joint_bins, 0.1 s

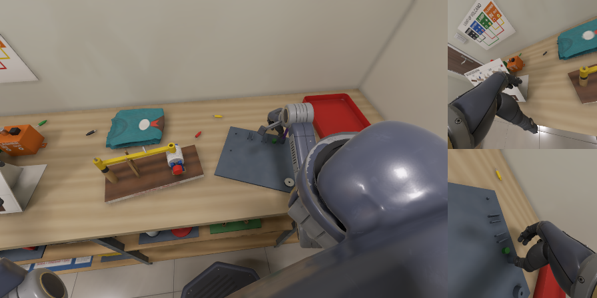R joints 85 22 -49 97 14 -71 -21, 409 -524 79, -8 -26 -96, 96 -28 0, 34, tips 15 22 125, 24 71 126, 7 71 126, -10 41 66, -21 39 59. L joints 11 47 -1 93 7 -104 -6, 572 264 259, 0 0 -100, -100 0 0, 96, tips 15 12 123, 21 -106 124, 4 -106 125, -13 -107 122, -28 -104 102. Torso joints 622. Base. Camera 94 -43 675, 49 -34 -80, -57 -82 0

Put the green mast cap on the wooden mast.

128 127 128 127 127 130 127 91 128 128 128 128 128 128 128 128 128 128 128 128 128 128 128 128 128 128 128 128 128 128 255 128 128 128 128 128 128 128 128 128 128 128 128 128 128 128 128 128 128 128
